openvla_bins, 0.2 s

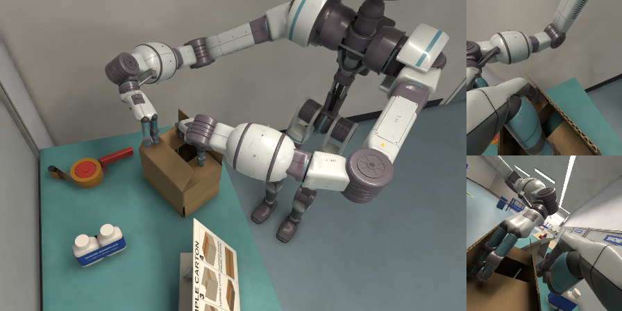R -270 -49 1116, 8 87 49, 46 40 -79, 0, tips 19 61 145, 33 58 154, 3 62 154. L -145 -28 1183, -12 58 80, 48 74 -47, 119, tips 22 10 152, 30 -129 154, 6 -129 155. Base. Camera 1137, 11 -60 -79

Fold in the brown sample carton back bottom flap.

132 132 141 128 135 136 0 128 128 128 128 128 128 128 128 128 125 125 121 130 119 117 250 128 128 128 128 128 128 128 128 128 128 128 128
